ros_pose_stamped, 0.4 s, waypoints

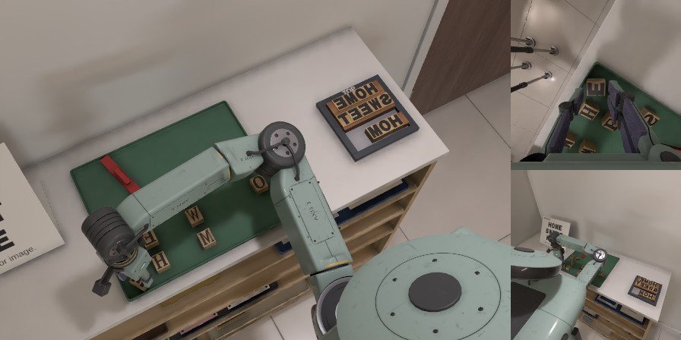R 578 258 63, 0 0 -100, 92 40 0, 41. Base. Camera 147 267 1226, 36 -27 -89, -61 -79 -1
pose: {position: {x: 0.5783, y: 0.2581, z: 0.0627}, orientation: {x: -0.548, y: -0.836, z: 0.002, w: 0.001}}
gripper: {position: 0.0410}
base: {forward: 0.0000, left: 0.0000, turn_left: 0.000}

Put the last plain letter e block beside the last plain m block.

pose: {position: {x: 0.5793, y: 0.2581, z: 0.0370}, orientation: {x: -0.548, y: -0.836, z: 0.002, w: 0.001}}
gripper: {position: 0.0460}
base: {forward: -0.0002, left: -0.0001, turn_left: 0.000}
